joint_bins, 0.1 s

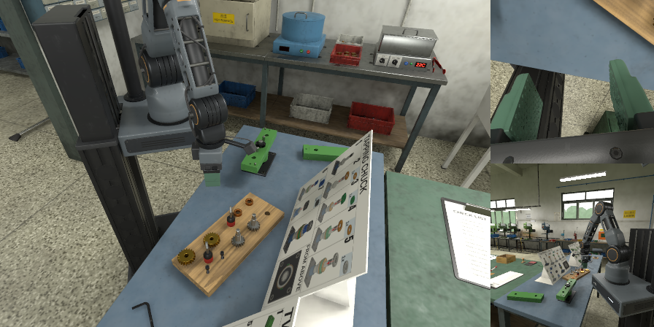R joints 74 20 131 0 29 -63, 150 -321 148, 0 1 -100, -20 -98 -1, 62. Torso joints 587. Base. Camera 80 -898 645, 21 75 -63, 97 -26 1

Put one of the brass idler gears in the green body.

140 135 117 127 132 139 168 128 128 128 128
